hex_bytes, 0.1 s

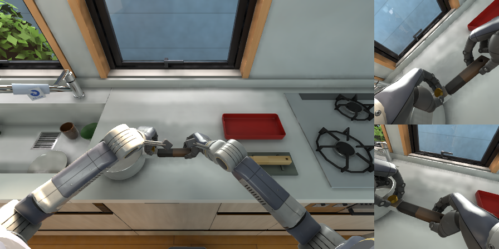R 1 608 369, -50 87 1, 0 0 100, 22, tips 15 29 125, 24 66 125, 6 66 125, -10 43 56, -22 42 51. L -132 581 366, -1 100 0, -10 0 -100, 17, tips 17 -31 124, 24 -63 125, 7 -64 125, -10 -42 56, -22 -42 51. Base. Camera 671, 0 77 64, 100 0 0

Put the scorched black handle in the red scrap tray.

8047FE801800800800EC080080080080080080080080080080080080080080080080080080080D812A44C628068148028007EC8028007EE7FE800800800800800800800800800
